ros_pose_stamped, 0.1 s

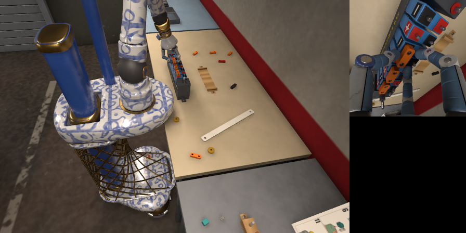R 288 303 974, 32 -3 -95, 95 -1 32, 31, tips 0 -23 147, 20 11 146, -20 11 147. Base. Camera 80 -659 1607, 15 64 -75, 98 -19 3
pose: {position: {x: 0.2883, y: 0.3030, z: 0.9736}, orientation: {x: 0.704, y: 0.692, z: 0.106, w: 0.122}}
gripper: {position: 0.0306}
thumb: {thumb_x: 0.0000, thumb_y: -0.0233, thumb_z: 0.1465}
index: {index_x: 0.0203, index_y: 0.0115, index_z: 0.1463}
middle: {middle_x: -0.0203, middle_y: 0.0115, middle_z: 0.1465}
base: {forward: 0.0000, left: 0.0000, turn_left: 0.000}

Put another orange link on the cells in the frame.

pose: {position: {x: 0.2884, y: 0.3021, z: 0.9804}, orientation: {x: 0.704, y: 0.692, z: 0.106, w: 0.122}}
gripper: {position: 0.0329}
thumb: {thumb_x: 0.0000, thumb_y: -0.0239, thumb_z: 0.1472}
index: {index_x: 0.0214, index_y: 0.0124, index_z: 0.1468}
middle: {middle_x: -0.0213, middle_y: 0.0125, middle_z: 0.1470}
